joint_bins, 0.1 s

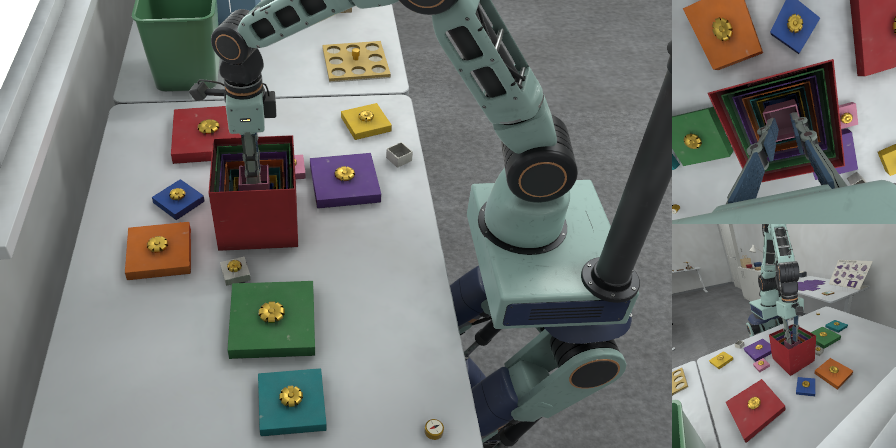R joints 6 27 -17 100 9 55 -28, 494 -163 932, 0 0 -100, 3 -100 0, 26. Torso joints 304. Base. Camera 390 899 1857, -3 -70 -71, -100 5 0

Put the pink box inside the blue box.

128 128 128 128 128 128 128 49 128 128 128 128
